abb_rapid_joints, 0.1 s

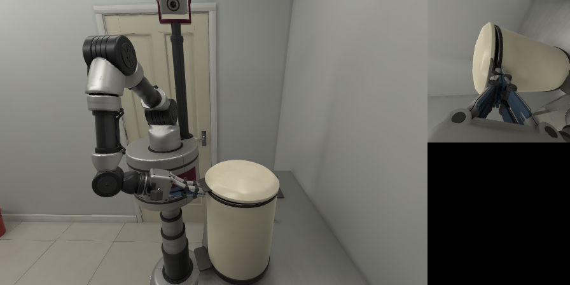R joints 51 48 119 60 76 -77, 384 -91 1249, 39 85 -34, -14 -31 -94, 0. Torso joints 351. Camera 797 -403 1614, -68 63 -37, 68 73 -1
MoveAbsJ [50.7,47.6,118.6,60.3,76.4,-77.5], vmax, fine, tool0;
g_MoveTo 0.0;
Set_torso [351.0];

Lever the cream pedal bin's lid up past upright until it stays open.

MoveAbsJ [50.4,43.3,119.8,60.0,78.0,-74.7], vmax, fine, tool0;
g_MoveTo 0.3;
